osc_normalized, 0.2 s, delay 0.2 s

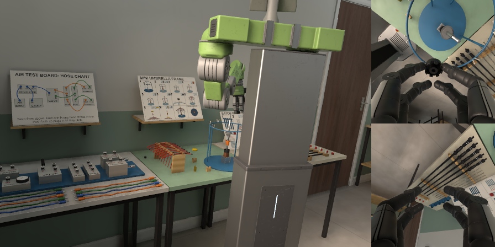R 429 -519 378, 35 -31 -88, 53 84 -9, 39, tips 18 -28 147, 18 27 146, -18 27 146, -18 -27 146. L 517 -154 360, -12 -13 -98, 81 -59 -2, 27, tips 18 22 146, 18 -22 146, -18 -9 143, -18 10 143. Base. Camera -1026 612 639, 94 -27 -22, -26 -96 7

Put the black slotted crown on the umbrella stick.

[0.000, 0.000, 0.000, 0.000, 0.000, 0.000, 0.37, 0.000, 0.000, 0.000, 0.000, 0.000, 0.000, 0.000, 0.000, 0.000, 0.000, 0.000, 0.000, 0.070, 0.001, -0.001, 0.000, 0.000, 0.000, 0.80, 0.000, 0.019, 0.004, 0.000, -0.030, 0.015, 0.000, -0.025, 0.011, 0.000, 0.030, 0.012, 0.000, 0.000, 0.000]
